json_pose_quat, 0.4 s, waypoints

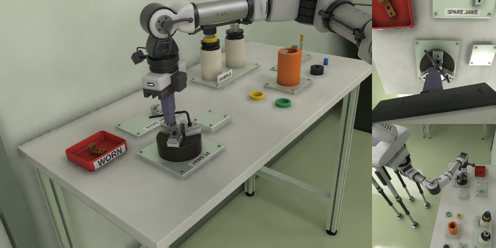R 669 252 98, 0 0 -100, 50 -86 0, 0. Base. Camera -34 590 503, 77 -42 -48, -51 -86 -8
{"arm": {"position": [0.669, 0.252, 0.098], "rotation": [0.002, 0.966, 0.260, 0.000], "gripper": 0.000}, "base": [0.000, 0.000, 0.000]}

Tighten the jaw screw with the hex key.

{"arm": {"position": [0.683, 0.179, 0.098], "rotation": [0.002, 0.950, 0.312, 0.004]}}
